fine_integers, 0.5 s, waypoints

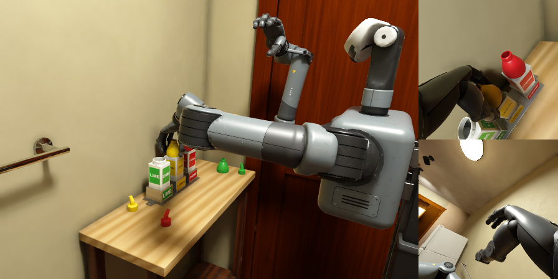R 367 -39 572, -4 95 -32, 12 32 94, 68, tips 17 4 124, 27 89 125, 6 89 125, -16 89 121. L 686 9 159, -1 1 -100, -97 23 1, 59, tips 17 -9 124, 27 -84 125, 6 -84 125, -16 -81 121. Base. Camera 18 837 521, 51 -82 -28, -84 -54 4
36728,-3941,57248,-1064,-24708,-17672,6836,1673,425,12364,2741,8893,12471,560,8928,12481,-1633,8868,12120,68606,876,15883,19480,-24641,-132,5887,1713,-902,12362,2699,-8444,12464,560,-8433,12490,-1561,-8074,12116,0,0,0

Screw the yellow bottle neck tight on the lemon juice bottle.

36751,-4000,57252,-1069,-24707,-17674,6890,1686,384,12364,2783,8834,12468,560,8903,12482,-1680,8884,12121,68798,726,15911,29411,-11034,-37,5786,1711,-982,12362,2698,-8342,12464,560,-8484,12492,-1633,-8365,12112,-6,0,-1
